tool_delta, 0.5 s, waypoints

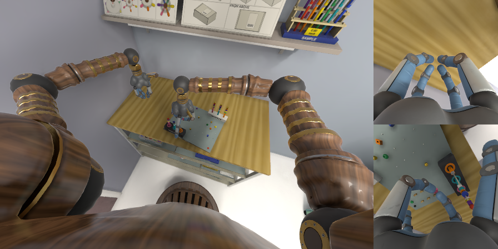R -23 673 470, 0 100 1, -95 0 30, 8, tips 0 -13 163, 132 0 168, 0 15 162, -132 0 168. L -302 657 679, 0 100 0, 87 0 -49, 19, tips 0 20 179, 20 0 179, 0 -19 179, -19 0 179. Base. Camera 1619, 0 84 54, 100 0 0

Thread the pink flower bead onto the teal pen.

R533530428500500574496t500502499i499500499m500497498r500500500 L500500500500500500499i500500500m500500500r500500500 B500501500
